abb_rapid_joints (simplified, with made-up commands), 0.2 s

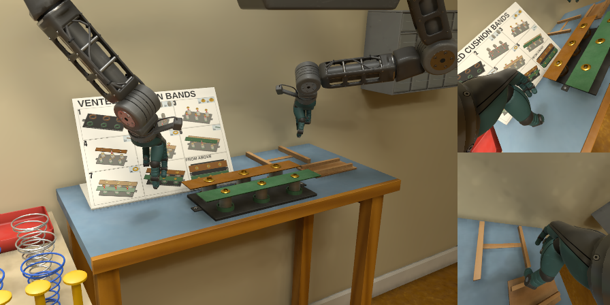R joints 6 41 -61 114 -13 -83 94, 357 -179 111, 0 -1 -100, 89 -46 1, 40, tips 15 9 115, 15 85 117, 6 43 74, -10 40 66. L joints -12 88 -81 125 -64 -42 121, 112 332 110, -1 -1 -100, -94 34 0, 51, tips 15 -14 125, 24 -80 125, 7 -80 125, -10 -40 66. Torso joints 634. Base. Camera -888 511 500, 89 -32 -31, -34 -94 0
T_ROB_R: MoveAbsJ [6.2,40.7,-60.7,114.4,-13.3,-82.8,94.5], v10, fine, tool0;
T_ROB_R: g_MoveTo 39.8;
T_ROB_R: Set_thumb [15.3,9.1,115.2];
T_ROB_R: Set_index [15.2,84.5,116.6];
T_ROB_R: Set_middle [6.5,43.2,73.7];
T_ROB_R: Set_ring [-10.1,40.2,65.7];
T_ROB_L: MoveAbsJ [-12.0,87.6,-81.3,124.7,-64.4,-42.1,121.4], v10, fine, tool0;
T_ROB_L: g_MoveTo 51.2;
T_ROB_L: Set_thumb [14.7,-13.7,124.5];
T_ROB_L: Set_index [23.6,-79.9,125.5];
T_ROB_L: Set_middle [6.6,-79.9,125.2];
T_ROB_L: Set_ring [-9.9,-40.1,66.0];
Set_torso [634.0];
Set_base [0.0,0.0,0.0];

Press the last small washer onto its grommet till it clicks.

Stop;
